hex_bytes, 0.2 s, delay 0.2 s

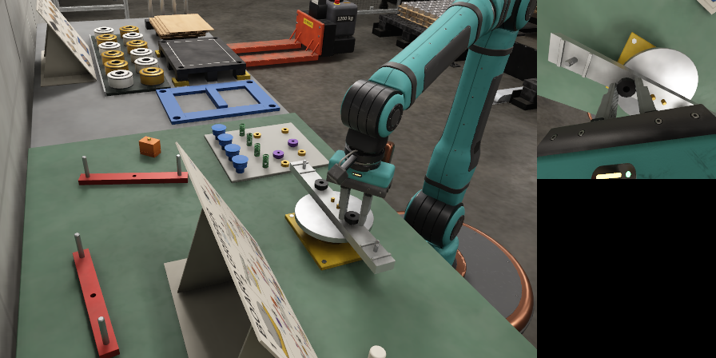R 185 539 715, 0 100 0, -89 0 46, 28. Base. Camera 632, 2 54 84, 100 -4 0

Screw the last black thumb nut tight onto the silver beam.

7FB7FF8018008008009B5800800800
